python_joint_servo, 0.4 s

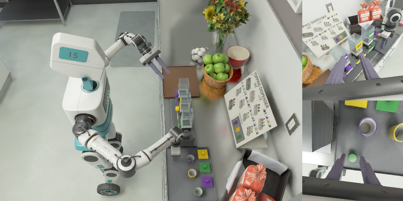R joints 93 43 -96 83 92 -86 41, 532 -259 950, 0 0 -100, -1 -100 0, 45. L joints 89 58 -51 122 87 -72 25, 491 130 1246, 62 -54 -58, -65 -76 0, 45. Torso joints 399. Base. Camera 442 -866 2283, -3 61 -79, 100 0 -4
right.servo_j([1.615, 0.747, -1.682, 1.454, 1.612, -1.495, 0.710])
right.gripper.move(0.045)
left.servo_j([1.546, 1.020, -0.893, 2.129, 1.523, -1.256, 0.443])
left.gripper.move(0.045)
torso.move(0.399)
base.move(0.000, 0.000, 0.000)

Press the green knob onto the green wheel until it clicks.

right.servo_j([1.594, 0.746, -1.685, 1.453, 1.598, -1.475, 0.708])
right.gripper.move(0.001)
